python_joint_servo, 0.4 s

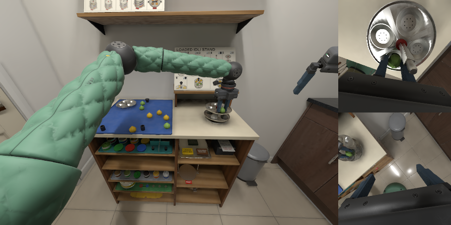R joints 139 69 -104 126 -76 99 -110, 571 -361 281, 33 -9 -94, -26 -97 0, 110. L joints 113 12 -106 87 113 -81 -85, 776 -143 93, 0 0 -100, 41 -91 0, 32. Torso joints 453. Base. Camera 149 17 398, 85 21 -49, 23 -97 -1
right.servo_j([2.425, 1.202, -1.807, 2.204, -1.331, 1.735, -1.911])
right.gripper.move(0.110)
left.servo_j([1.980, 0.203, -1.843, 1.517, 1.977, -1.413, -1.488])
left.gripper.move(0.032)
torso.move(0.453)
base.move(0.000, 0.000, 0.000)

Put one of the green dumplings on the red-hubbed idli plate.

left.servo_j([1.979, 0.204, -1.844, 1.517, 1.976, -1.413, -1.489])
left.gripper.move(0.045)
